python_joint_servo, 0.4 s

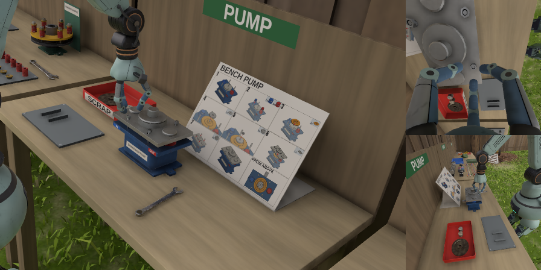R joints 3 8 119 -3 43 -143, 399 -31 169, 5 -5 -100, -79 61 -6, 34, tips 0 -31 147, 19 11 147, -19 11 147. Torso joints 287. Base. Camera -324 -1022 758, 64 60 -48, 73 -68 12
arm.servo_j([0.051, 0.147, 2.076, -0.054, 0.748, -2.493])
arm.gripper.move(0.034)
arm.move_thumb(0.000, -0.031, 0.147)
arm.move_index(0.019, 0.011, 0.147)
arm.move_middle(-0.019, 0.011, 0.147)
torso.move(0.287)
base.move(0.000, 0.000, 0.000)

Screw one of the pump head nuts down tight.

arm.servo_j([0.041, 0.143, 2.097, -0.080, 0.713, -2.754])
arm.gripper.move(0.015)
arm.move_thumb(0.000, -0.020, 0.145)
arm.move_index(0.008, 0.005, 0.143)
arm.move_middle(-0.008, 0.004, 0.143)
